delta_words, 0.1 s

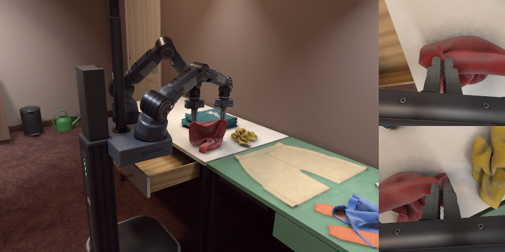R 221 558 1750, -1 100 0, 100 1 8, 4. L 42 557 1698, 3 100 -5, 93 -1 36, 4. Base. Camera 1491, 1 33 94, 100 -2 0

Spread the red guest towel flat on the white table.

R right 3 up 17 near 9 ccw 2 close 2 L left 1 up 16 tipaway 1 cw 6 tipleft 1 close 2
